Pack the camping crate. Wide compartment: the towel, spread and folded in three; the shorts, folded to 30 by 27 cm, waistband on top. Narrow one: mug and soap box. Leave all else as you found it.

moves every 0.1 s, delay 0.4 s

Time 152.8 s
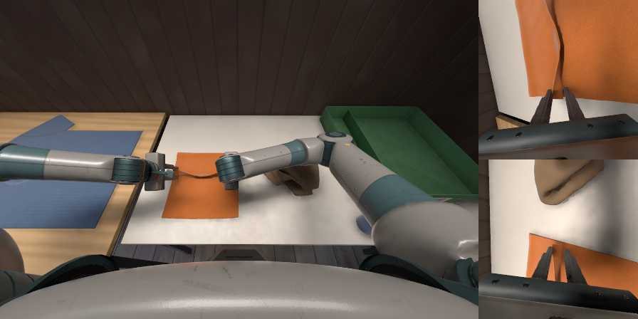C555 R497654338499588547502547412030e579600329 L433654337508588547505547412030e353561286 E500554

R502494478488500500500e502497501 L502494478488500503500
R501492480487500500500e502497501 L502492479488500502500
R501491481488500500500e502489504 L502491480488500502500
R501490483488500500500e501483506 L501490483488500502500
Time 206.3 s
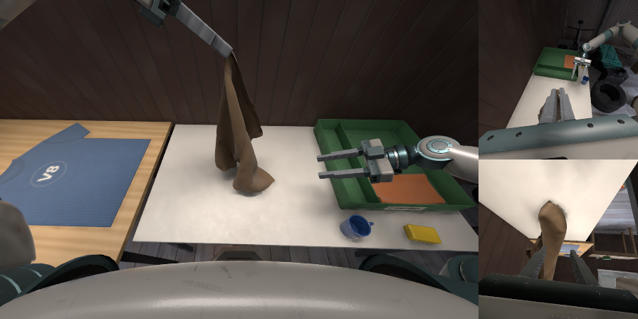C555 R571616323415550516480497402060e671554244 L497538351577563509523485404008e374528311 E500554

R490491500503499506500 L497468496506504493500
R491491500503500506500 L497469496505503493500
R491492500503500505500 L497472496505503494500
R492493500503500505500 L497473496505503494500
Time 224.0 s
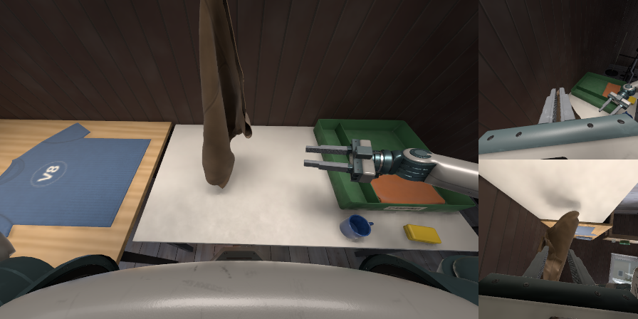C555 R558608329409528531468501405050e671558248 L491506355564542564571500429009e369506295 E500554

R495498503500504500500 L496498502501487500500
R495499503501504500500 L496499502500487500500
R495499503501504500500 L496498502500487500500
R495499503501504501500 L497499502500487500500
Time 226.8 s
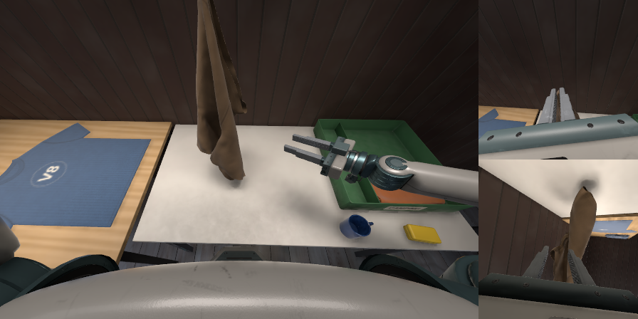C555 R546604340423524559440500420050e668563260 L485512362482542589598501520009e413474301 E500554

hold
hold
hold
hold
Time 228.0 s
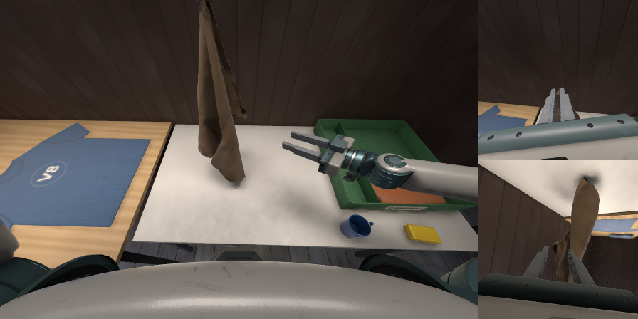C555 R544602342424524561437500422050e667562262 L485518362478542588597501524009e416472300 E500554

hold
hold
hold
hold
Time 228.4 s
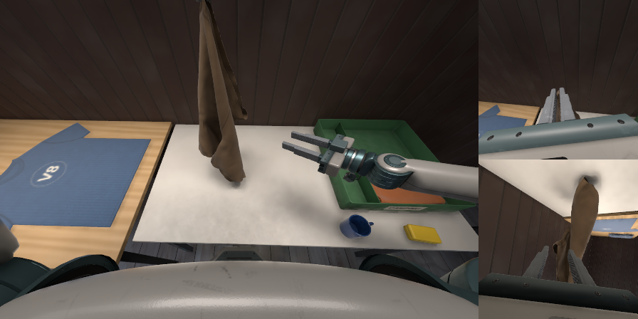C555 R544602342424524561437500422050e667562262 L485518362478542588597501524009e416472300 E500554

R497496506501498500505
R495494514501496500500
R493493522501494500500e494494522
R491492527500492500500e493491527
R487492529500491500500e490493532
R485493530500490500500
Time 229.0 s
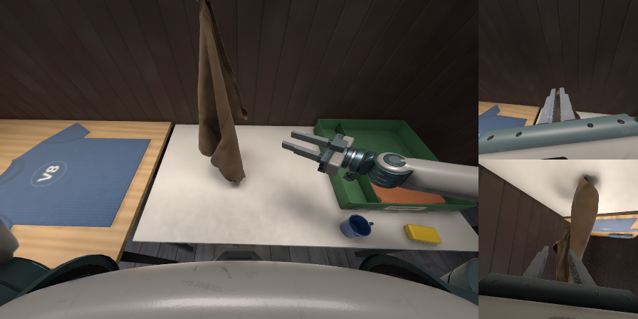C555 R544601343424524560438500421055e667562263 L485518362478542588597501524009e416472300 E500554

R482494528500489500500
R481494527501489500500e485512532
R479495524501489501500e484519530
R478498521500490500500e483525528
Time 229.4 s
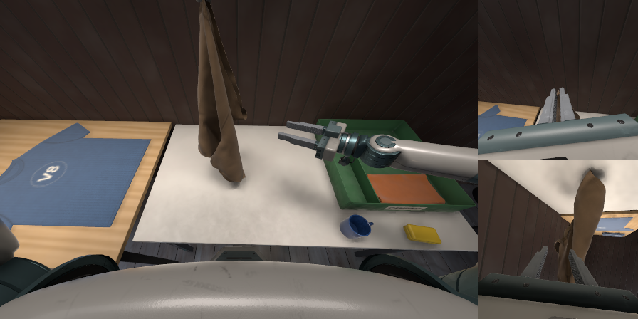C555 R541599352418524552446500416055e665560271 L485518362478542588597501524009e416472300 E500554

R476499517500491500500e482522528
R475500514500492500500e481522527
R472502513501494501500
R470503511501495501500
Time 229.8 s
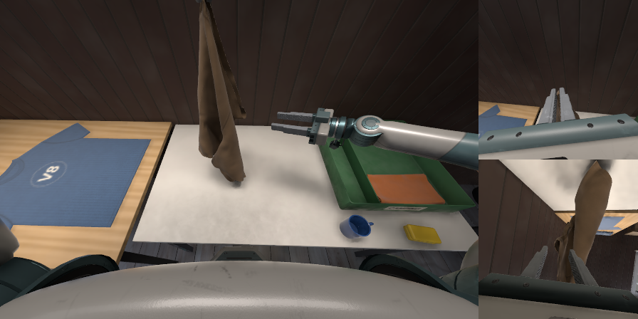C555 R535598361412523542457500410055e660563282 L485518362478542588597501524009e416472300 E500554

R468505509501496501500
R469506507500496501500
R472507504500497501500
R476506502500498500500
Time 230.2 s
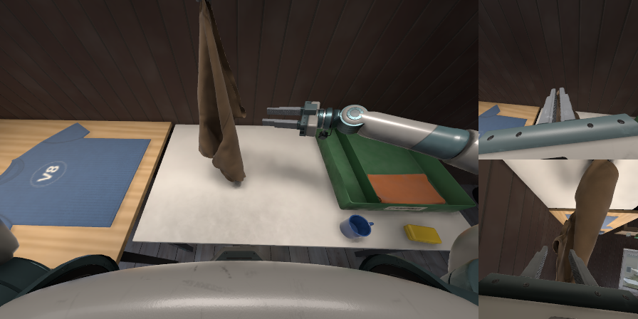C555 R525598367408522532467500406055e653570291 L485518362478542588597501524009e416472300 E500554

R484503500501499500500
hold
hold
R499499499500500500500
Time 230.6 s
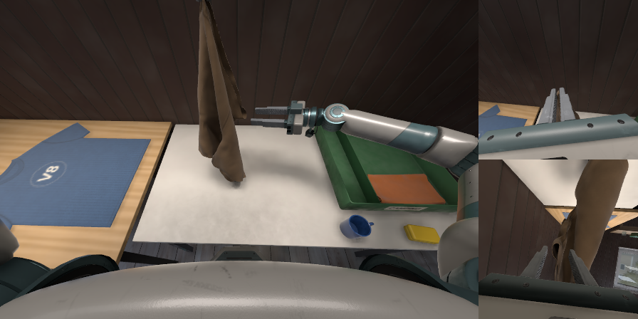C555 R515601369406521528472500404055e646575299 L485518362478542588597501524009e416472300 E500554

hold
R499499499
R498499499
R495500500
R490501501
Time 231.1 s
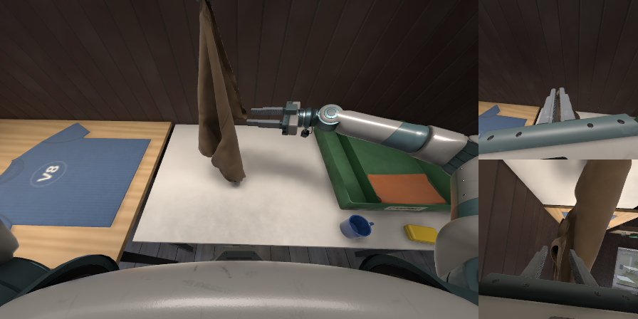C555 R513602370406521527472501404055e644576302 L485518361478542588597501524009e416471300 E500554

R486503503
R482504504
R481505504
R481505504
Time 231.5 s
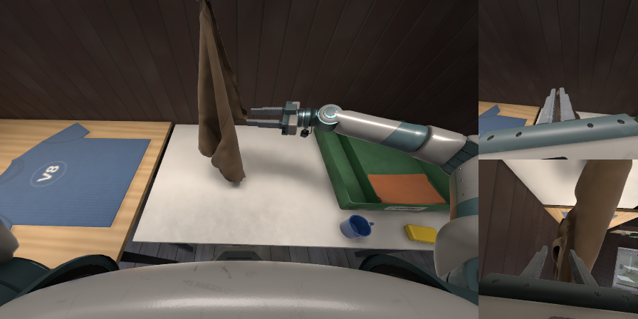C555 R512602370406521527472500404055e644576302 L485518362478542588597501524009e416471300 E500554

R483504503
R485503503
R490501501
hold
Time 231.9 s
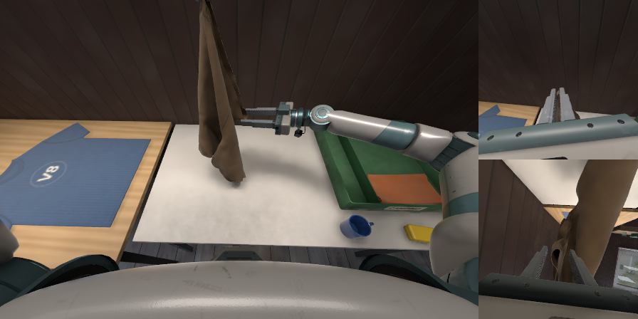C555 R506604372406521527473500404055e640577306 L485518362478542588597501524009e416471300 E500554

hold
hold
hold
hold
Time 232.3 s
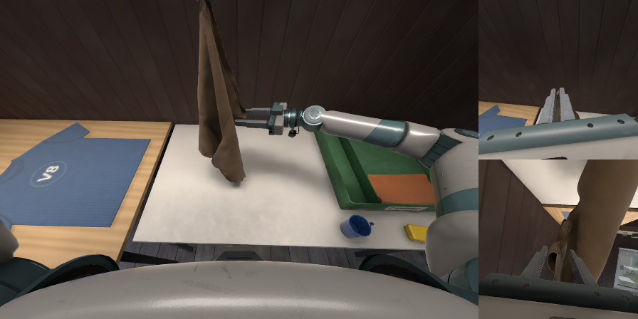C555 R502605373406521527473500404055e636578309 L485518361478542588597501524009e417471300 E500554

R499499499500500500460
R499499499500500500460
R499499499500500500460
R499499498500500500490
R499499498500500500495
hold
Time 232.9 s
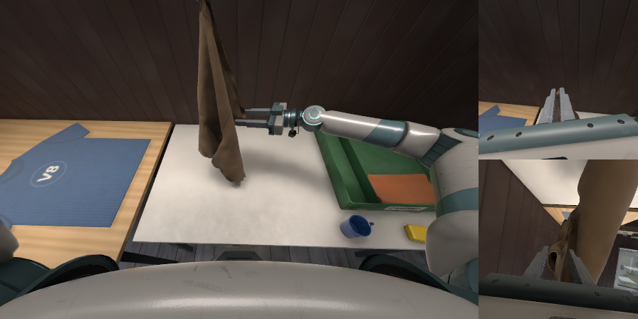C555 R502605373406521527472500404035e636578309 L485518361478542588597501524009e416471300 E500554

R499499499
hold
hold
hold
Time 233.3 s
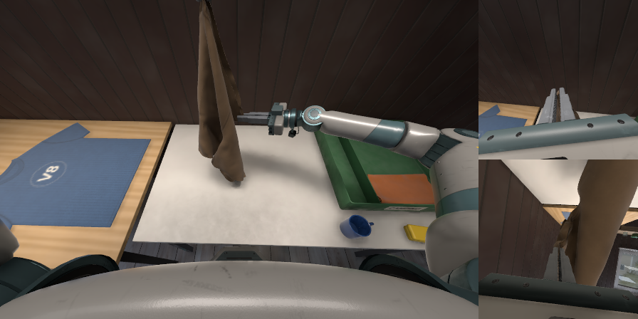C555 R502605373406521527472500404004e636578309 L485518361478542588597501524009e416471300 E500554

hold
hold
hold
hold
hold
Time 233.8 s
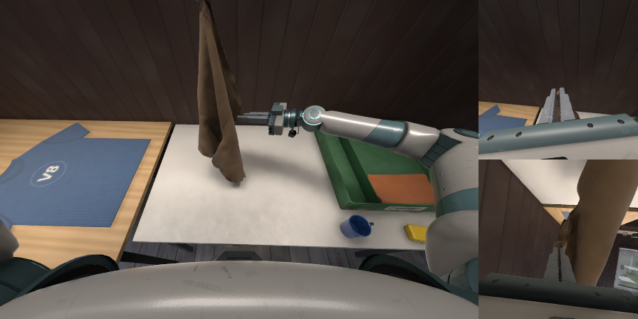C555 R502605373406521527472500404004e636578309 L485518361478542588597501524009e416471300 E500554

hold
hold
hold
hold
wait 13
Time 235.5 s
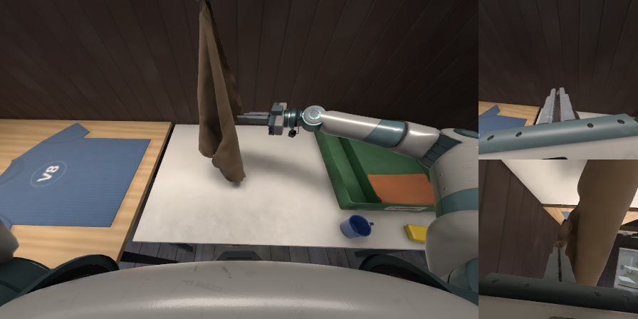C555 R502605373406521527472500404004e636578309 L485518361478542588597501524009e416471300 E500554

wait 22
R502497498500500498500 L497498497499499498500
R506495497500500497500e504483502 L494498497498498497500
R509493497500499496500 L492498497497498495500
R510492496500499495500 L490499496497498495500
R511491496500499494500 L490499496496497494500
R512490495500499494500 L489499496496497494500
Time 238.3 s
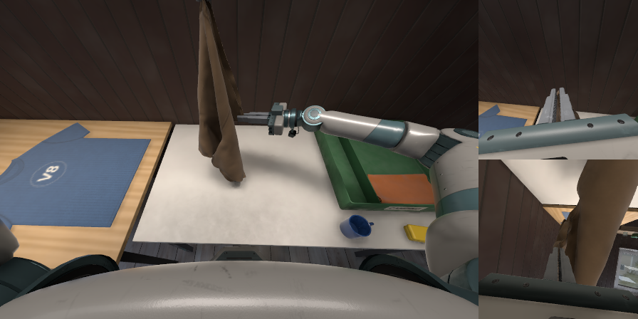C555 R502605373406521527472500404004e636578309 L485518361478543588597500524009e416471300 E500554

R513489496500499494500 L489500496495496493500
R514488495500499493500 L489500496495496493500
R515487495500498493500 L488501496494496492500
R516486495500498492500 L487501496494496492500
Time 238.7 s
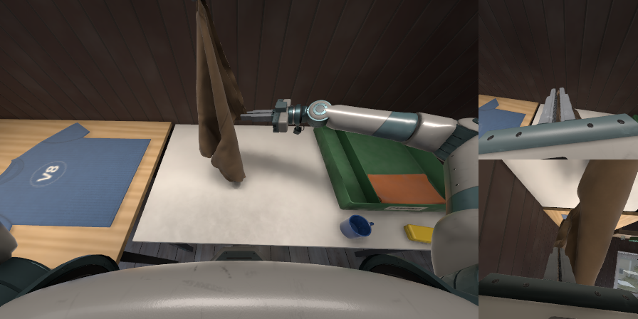C555 R506602372407526526473502404004e639569309 L482517361479547586596495527009e413472299 E500554

R517485495500498492500e506466496 L486502496494496491500
R516482494500499491500e505462495 L486502496494495491500
R516482493500499491500e503463495 L486502496493495491500
R516482493500499491500 L487503496493495491500
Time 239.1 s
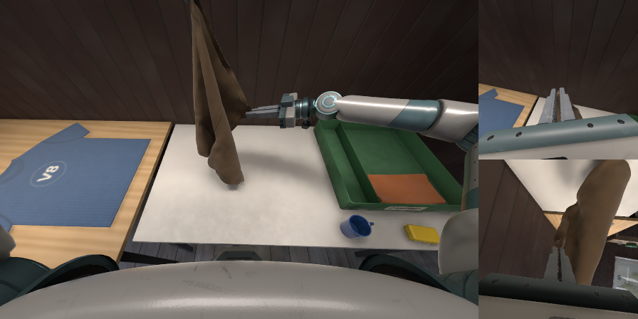C555 R511599371409533525475504403004e642559308 L479518360479554581594489532009e408474299 E500554

R517481494500498491500 L488502496493495490500
R517481494500498491500 L488503496493495490500
R516481494500498491500 L488504496493495490500
R515481494500499491500 L489505496493495491500
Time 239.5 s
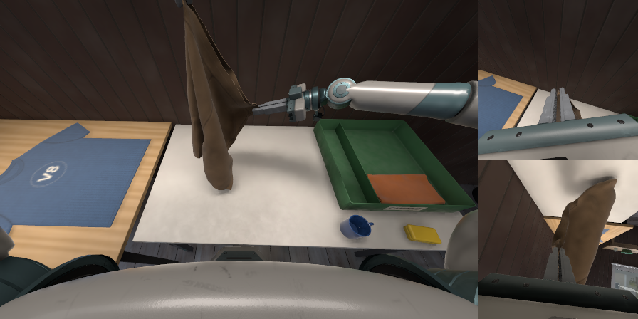C555 R517594369412542524477506403004e644546306 L474519359481563576591482538009e403477298 E500554

R515480494500499491500 L489505496493495491500
R515479493500498491500e499472493 L490505496493495490500
R515479493500498491500e499474493 L490505496493495490500
R514478493500498491500e498476494 L490505496493495490500
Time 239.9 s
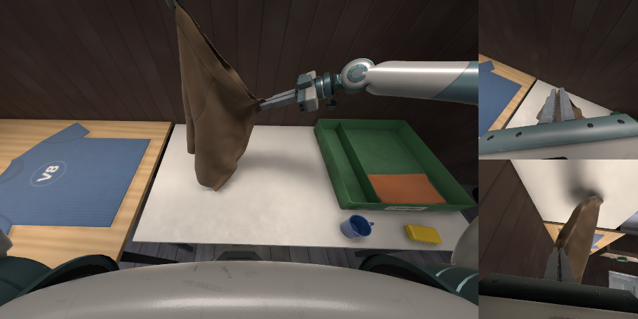C555 R522588368416549522479508403004e646536303 L471520358484570570586475544009e397480298 E500554

R513479493500499491500e498480494 L490506496493495491500
R513478493500499491500 L491507497493495491500
R512478493500499491500 L492507496493495491500
R512478494500498491500 L492507496493495490500
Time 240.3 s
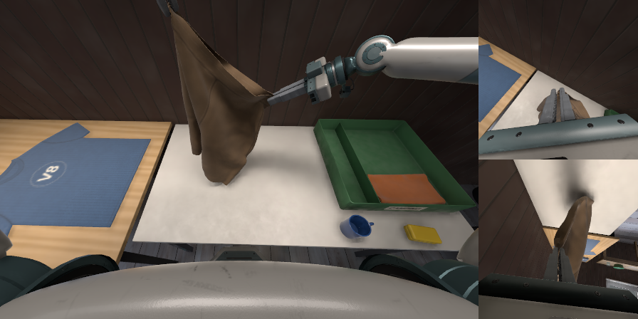C555 R529581366422559521482511402004e647527299 L467523357490578562579469552009e392483298 E500554

R512478494500498491500 L492507496493495490500
R512477493500498491500 L492508497493495490500e486512499
R511476493500499491500 L493508497493496490500e487512499
R510476493500499491500 L494508496493496490500
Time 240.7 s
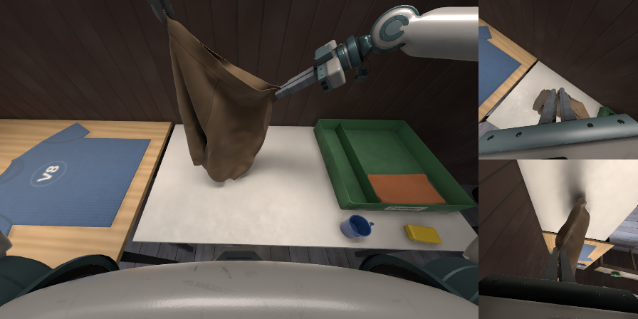C555 R533574364428567520484513402004e647520296 L464526357495584555572465560009e387487298 E500554

R510476493500499491500 L495508496493495490500
R509476493500498491500e491478497 L495509496493495490500
R509476493500498491500 L495509497493495491500
R509477493500498491500 L496509497493495491500
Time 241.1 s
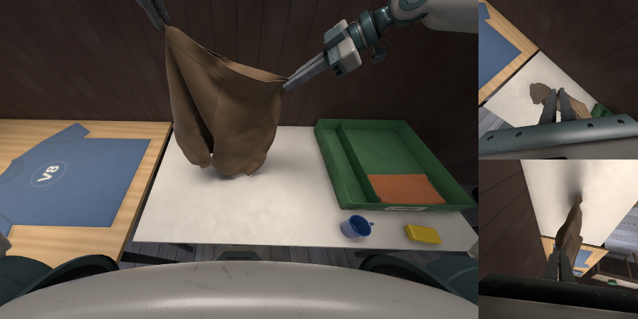C555 R538566362436574519488514402004e646514294 L462529356503588547564462567009e383491297 E500554

R508476493500499491500 L496509497493496491500
R508477493500499492500 L497509497493496491500
R506478493500499492500 L498508497494496491500
R505480494500499493500 L499507497494496492500
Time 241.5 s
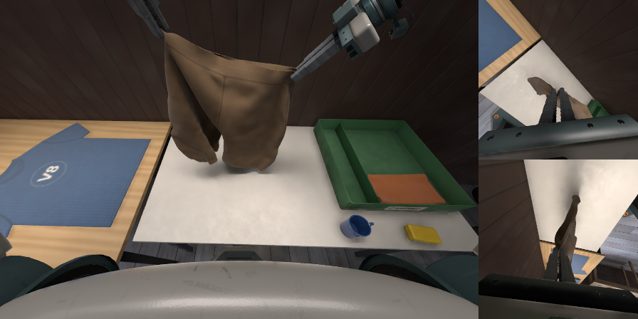C555 R541559361443580518491515402004e643507292 L460532355510591541556461573009e378496297 E500554

R505481494500499493500 L499507497495496493500
R505482494500499494500e490484499 L500507497495496493500
R504483495500499494500 L500506497496497494500
R503484495500499495500 L500506497496497494500
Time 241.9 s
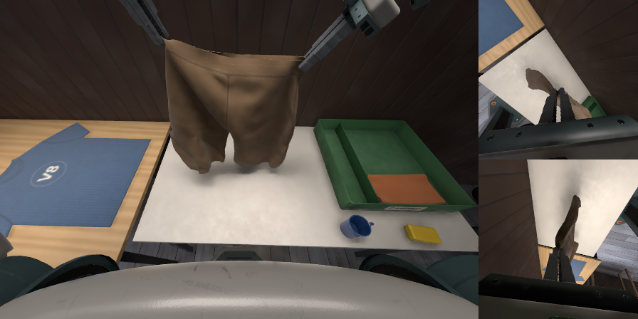C555 R544551359452586517494516402004e641501291 L459536355519592534547462579009e375500296 E500554

R503486495500499495500 L500505497496498495500
R502487496500499496500 L500504498497498495500
R502491497 L500502499498499497500
L500501499
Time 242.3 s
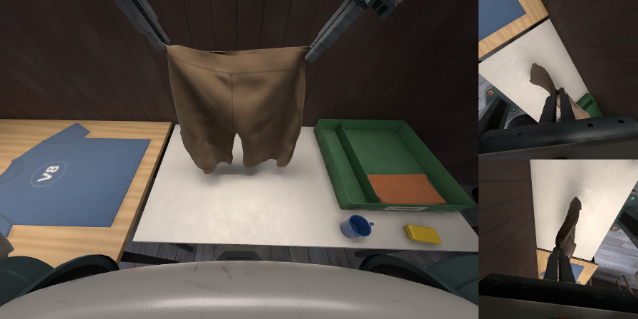C555 R546545357458589517497517401004e638495290 L459539354525592529540463584009e372504296 E500554

hold
hold
hold
hold
